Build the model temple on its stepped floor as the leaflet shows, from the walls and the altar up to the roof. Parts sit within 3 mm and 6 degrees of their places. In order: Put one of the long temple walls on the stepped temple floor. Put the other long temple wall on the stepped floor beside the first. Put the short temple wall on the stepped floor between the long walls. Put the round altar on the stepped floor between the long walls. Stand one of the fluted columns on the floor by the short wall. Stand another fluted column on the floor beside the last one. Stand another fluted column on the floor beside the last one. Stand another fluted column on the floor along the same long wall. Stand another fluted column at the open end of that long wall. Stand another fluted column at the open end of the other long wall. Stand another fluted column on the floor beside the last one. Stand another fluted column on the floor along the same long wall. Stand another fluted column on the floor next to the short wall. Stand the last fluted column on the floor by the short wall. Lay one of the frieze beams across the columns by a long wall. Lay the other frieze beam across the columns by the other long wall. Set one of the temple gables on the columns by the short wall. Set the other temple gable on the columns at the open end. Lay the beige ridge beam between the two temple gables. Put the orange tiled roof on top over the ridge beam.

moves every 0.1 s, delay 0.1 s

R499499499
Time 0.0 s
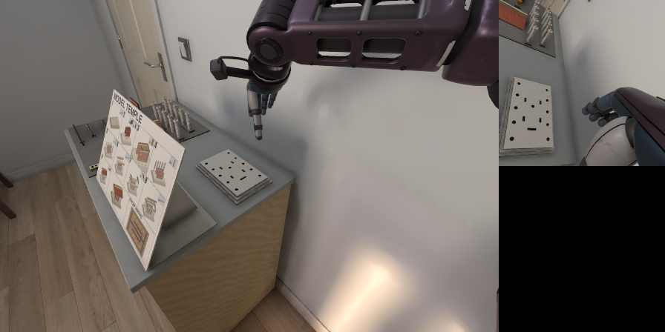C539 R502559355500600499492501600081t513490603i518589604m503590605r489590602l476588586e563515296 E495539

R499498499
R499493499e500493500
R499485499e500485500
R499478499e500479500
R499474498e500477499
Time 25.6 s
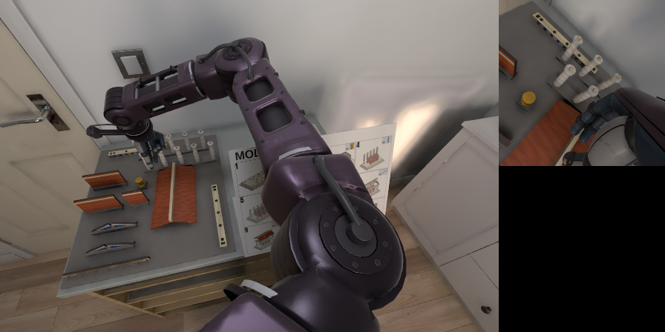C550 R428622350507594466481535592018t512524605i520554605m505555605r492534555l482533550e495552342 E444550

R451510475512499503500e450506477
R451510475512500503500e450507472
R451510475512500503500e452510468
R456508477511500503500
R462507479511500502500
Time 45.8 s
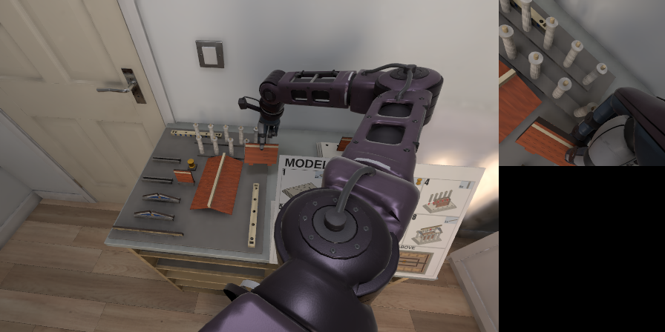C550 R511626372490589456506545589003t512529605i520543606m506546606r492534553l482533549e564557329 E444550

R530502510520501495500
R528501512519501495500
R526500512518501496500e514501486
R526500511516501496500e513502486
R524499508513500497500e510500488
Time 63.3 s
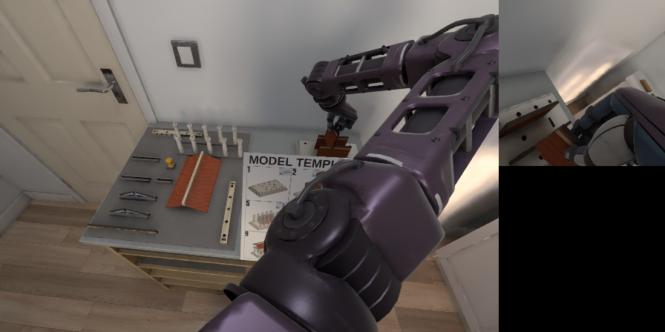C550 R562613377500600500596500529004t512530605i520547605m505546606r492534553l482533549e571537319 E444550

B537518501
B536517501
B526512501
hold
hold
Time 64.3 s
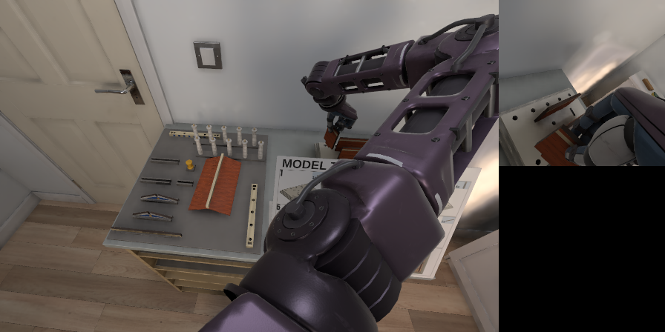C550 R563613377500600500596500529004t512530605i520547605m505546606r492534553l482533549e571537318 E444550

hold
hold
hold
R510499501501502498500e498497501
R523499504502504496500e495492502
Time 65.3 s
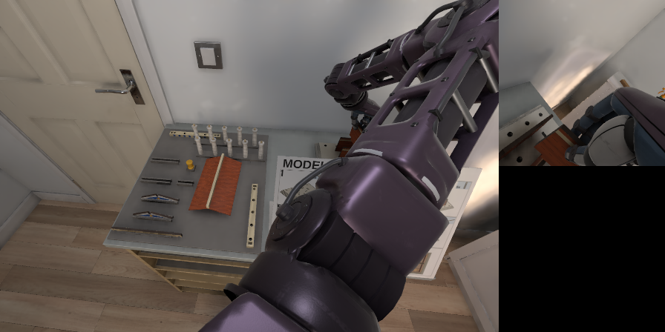C550 R585612379514599503598486514004t512530605i520547605m505546606r492534553l482533549e567531320 E444550

R549502497501509493500
R545508498500509497500
R537514499500508500500
R524523503500508505500
R511530507499507510500
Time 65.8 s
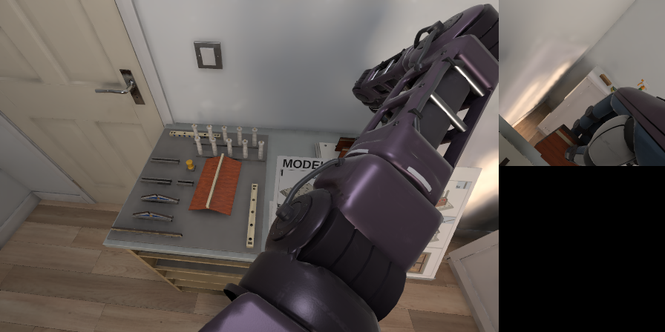C550 R608616379520598501598480498004t512530605i520547605m505546606r492534553l482533549e567537323 E444550

R501534508499506512500
R497533507500505512500
R496527504501503509500
R497519502501501505500
R498510500
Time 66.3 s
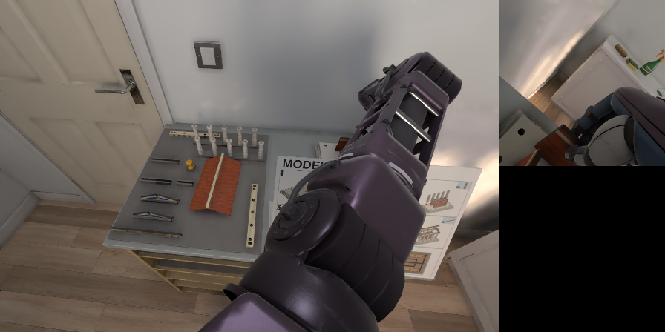C550 R608632382501600500599499490004t512530605i520547605m505546606r492534553l482533549e564553329 E444550

hold
hold
hold
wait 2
R498498498
hold
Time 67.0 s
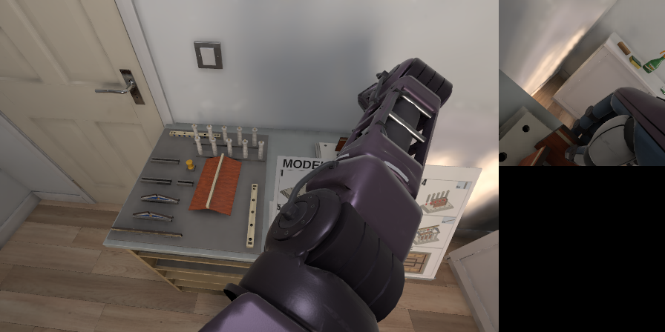C550 R608634383500600500599500490004t512530605i520547605m505546606r492534553l482533549e563555330 E444550

hold
R498499498
hold
hold
R496500500500499500500
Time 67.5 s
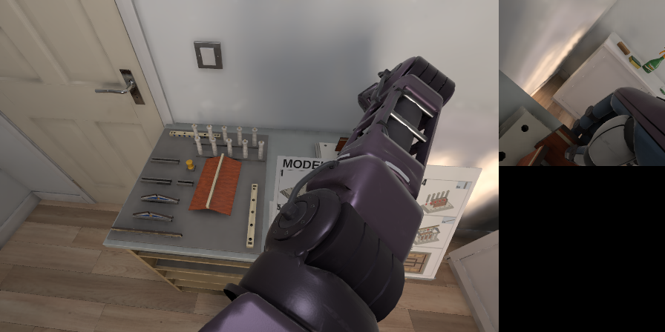C550 R608634382500600500599500490004t512530605i520547605m505546606r492534553l482533549e563554329 E444550

R493501500500497499500
R491501500500496499500
R492500500501496499500
R495500500501497499500
hold
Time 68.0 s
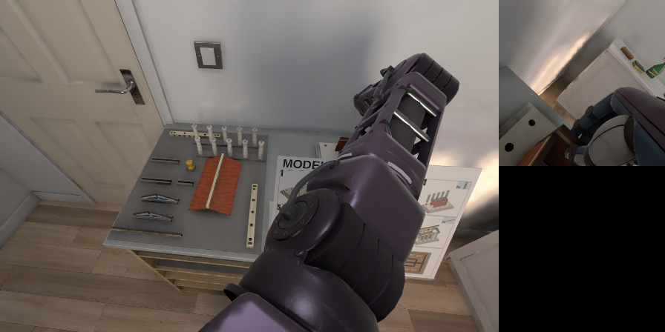C550 R606635383501600501600499495004t512530605i520547605m505546606r492534553l482533549e563553329 E444550

R499501499
hold
R498502499
R498502499
hold
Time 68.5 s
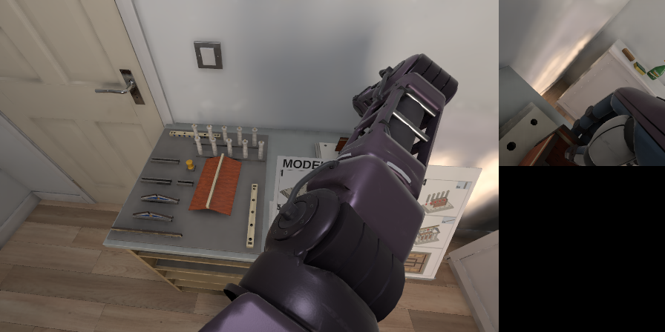C550 R606636383502600501600498496004t512530605i520547605m505546606r492534553l482533549e563553329 E444550

hold
hold
R498501499
R499503499t500502499
Rt500501500i500499500m500499500
R499500499t500499500i500501500m500501500
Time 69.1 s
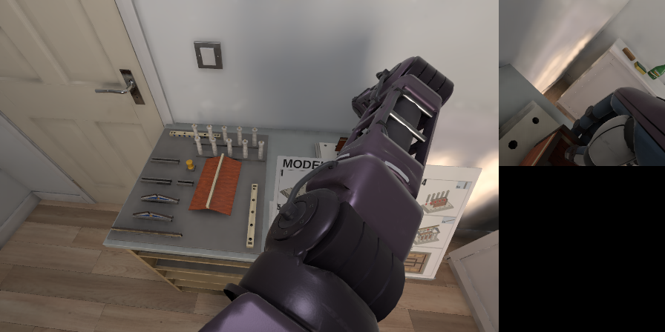C550 R606637383502600501600498496004t512530605i520547605m505546606r492534553l482533549e563554330 E444550

Rt500497500i500504500m500504500
Rt500495500i500506500m500506500
Rt500495500i500506500m500508500r500500501l500500501
Rm500505500r500500502
hold
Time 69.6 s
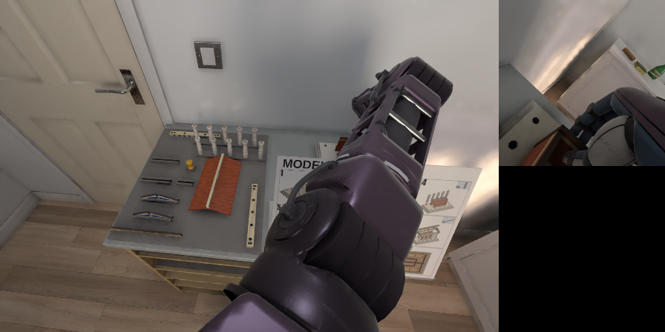C550 R606637383502600501600498496016t512525605i520553606m505553606r492534554l482533549e563555330 E444550

hold
hold
Rt500501500
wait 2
R498495499
R498490499
R498487499
R498487498
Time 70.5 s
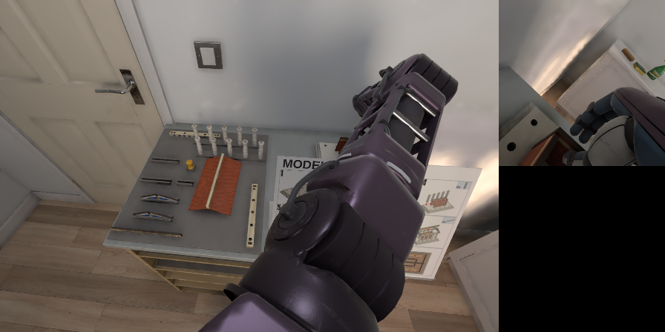C550 R606635383502600501600498496017t512525605i520554606m505554606r492534555l482533550e563553329 E444550

R499491499
hold
hold
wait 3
Rt500496500i500505501m500497497
Rt500486501i498517502m499487487
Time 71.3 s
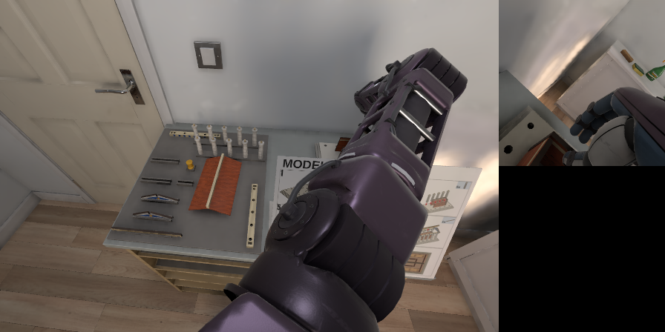C550 R606632383502600501600498496017t512525605i520554606m505554606r492534555l482533550e564551328 E444550

Rt500474500i498528500m499484474
Rt500470498i495528497m500487466
Rt500478497i495519496m501495474
Ri496508498m501499486
Rm500499495
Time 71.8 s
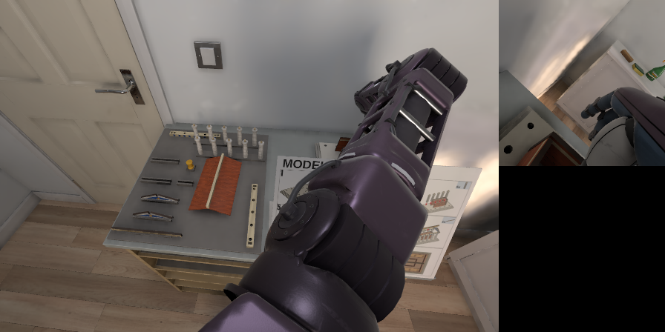C550 R606632383502600501600498496055t512494604i515586605m505536569r492534555l482533550e564551328 E444550

Ri499500500m500500496
R497498498500499500500t500508501i499495501
R491493498501495500500t500517501i499489501
R484487497502489499500i500488501
R478485496503485500500t500513500i500487500
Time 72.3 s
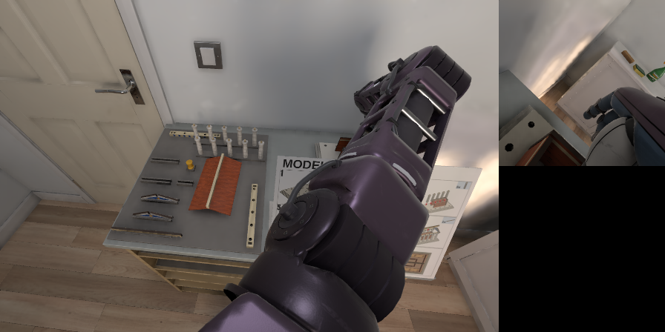C550 R605631383502600501600498498049t512498604i513583605m505536562r492534555l482533550e565549327 E444550

R475486495504482500500t500514500i500488500
R473488495503481501500t501507500i500488500
R473490495502481501500t501505500i500493500
R471492495502481502500t500502500i500495500
R470493494502480502500i500496500
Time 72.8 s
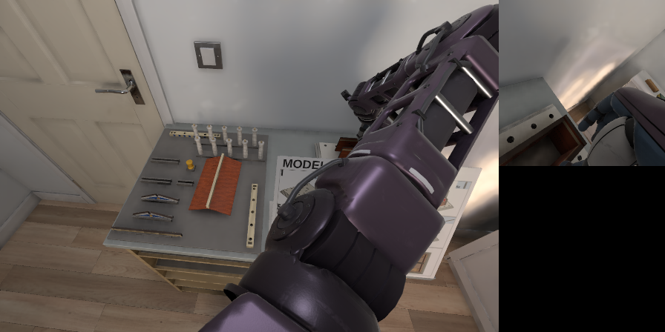C550 R593625381501600507596497529023t513515604i513564605m505536562r492534555l482533550e568535321 E444550

R468494494501480502500t500499500i500499500
R466494494501481502500t500501500i500498500m500500499
R464495494500481502500t500502500m500501500
R462496493500481502500t500502500i500498500
R458497493500480502500i500498500m500500499r500500499
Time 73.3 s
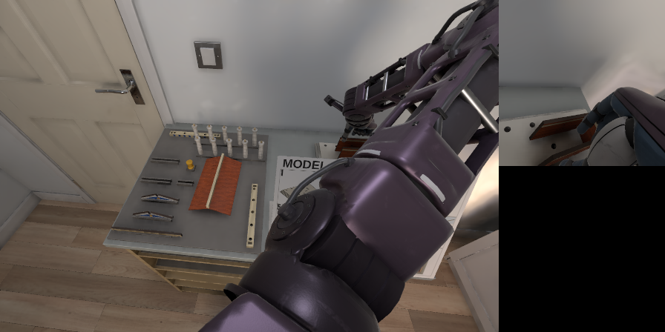C550 R576622379495600508580499560020t513516604i513561605m505536562r492534555l482533550e570529316 E444550

R455497493500480501500t500502500i500498500m500499500r499500500
R452498493499481501500t500501500i500501500m500500501r500500501
R449499494498481501500i500501500r500500501
R444500494498481501500
R443501493498481501500
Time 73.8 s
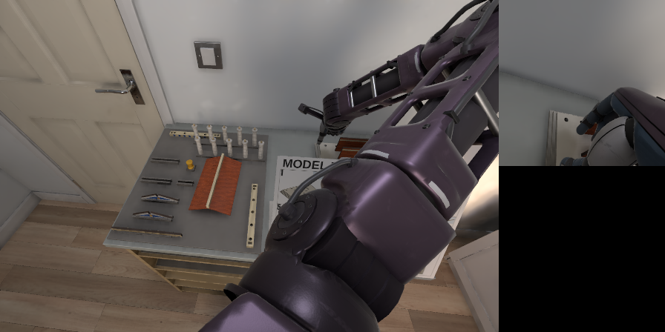C550 R553621375491599505555501584018t513518604i513561605m505536562r492534555l482533550e570528315 E444550

R442502494497481500500
R442503494497482499500
R442504495498482498500
R442504495498482498500
R443505496498482498500
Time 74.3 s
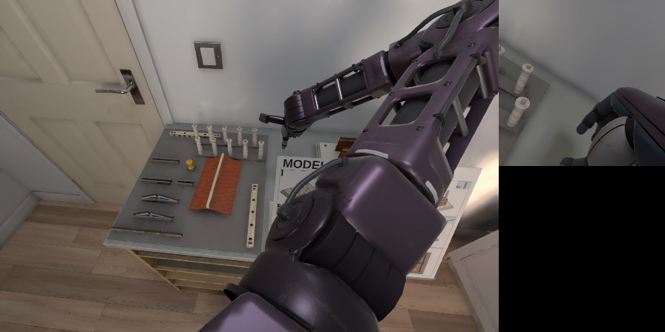C550 R523622372492600497524505597018t513518604i513561605m505537563r492534555l482533550e566534323 E444550

R442506496499483497500
R442506497500484496500
R442507498500485496500
R441508499500487496500
R441509500501488495500
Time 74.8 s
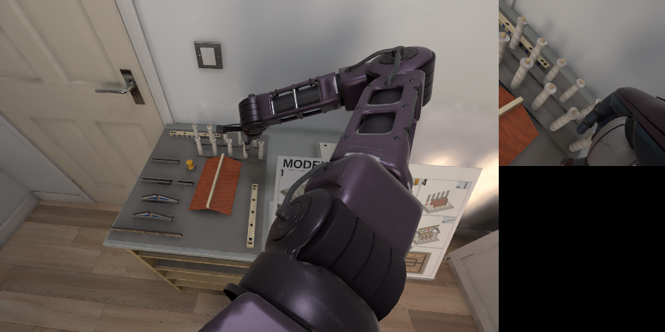C550 R494625371500600493495507600018t513518604i513561605m505537563r492534555l482533550e557554334 E444550

R442510500502489494500e455552513
R442512500503489493500e449536512
R442513502505489493500e445521511
R444514503506488493500e445513508
R450517504506488493500e449506505
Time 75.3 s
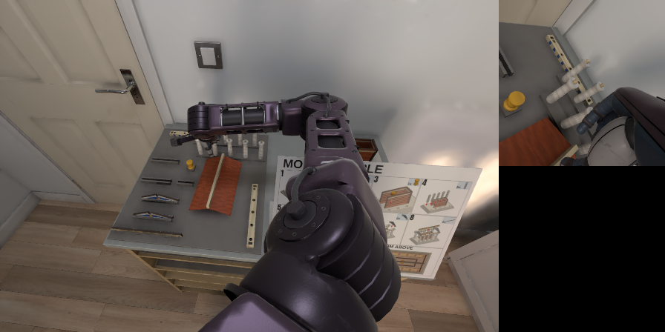C550 R465631372512599498475505597018t513518604i513561605m505537563r492534555l482533550e533577341 E444550

R459519505506488494500
R472520505505490497500
R484520502504493499500
R495513501
R499505499501499500500
